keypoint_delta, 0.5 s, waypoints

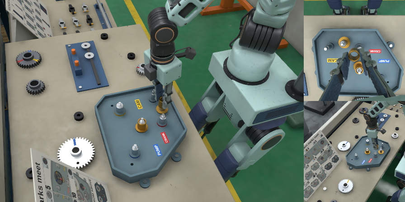R 81 690 609, 10 99 6, 57 -1 -82, 27. Base. Camera 828, 5 75 65, 100 -7 0

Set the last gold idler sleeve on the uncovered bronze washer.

R506512542510499490492500509
